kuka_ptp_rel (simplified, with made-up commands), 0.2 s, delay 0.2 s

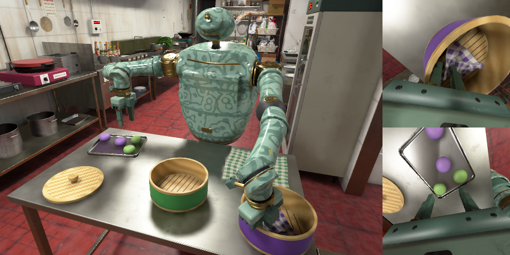R joints 80 71 -67 129 129 -120 9, 387 -302 146, -1 0 -100, -100 1 1, 60. L joints 91 17 -97 19 126 -115 99, 613 363 45, -27 16 -95, -81 49 31, 20. Torso joints 275. Base. Camera 1115 379 554, -82 -40 -42, -44 90 1

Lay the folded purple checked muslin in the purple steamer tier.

R: PTP_REL {A1 -0.14, A2 0.18, A3 0.09, A4 -0.06, A5 -0.10, A6 0.16, A7 -0.33}
L: PTP_REL {A1 3.16, A2 10.10, A3 0.13, A4 18.10, A5 -0.54, A6 4.49, A7 5.43}
